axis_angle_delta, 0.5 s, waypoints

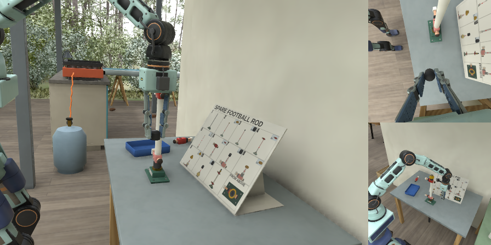R 530 -310 230, 0 1 -100, 100 9 0, 30. Base. Camera 312 -1081 453, 36 90 -23, 93 -35 7

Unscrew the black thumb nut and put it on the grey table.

position: -2.0 -3.1 -13.3; rotation: -0.01 0.01 -1.00 24.6; gripper: 1.9
base: 0.0 0.0 0.0
